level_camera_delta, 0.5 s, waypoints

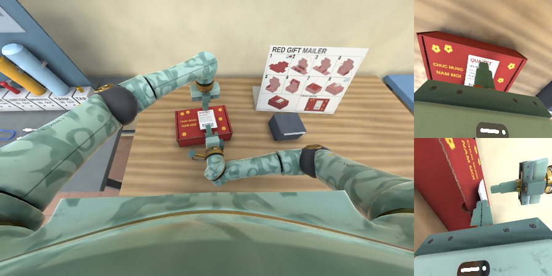R 6 513 320, -15 20 97, -3 -98 20, 0. L -8 495 420, 0 100 0, 99 0 15, 0. Base. Camera 609, 0 88 47, 100 0 0

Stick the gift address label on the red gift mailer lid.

R500500500500500500499 L500527500500500500500 B500500500
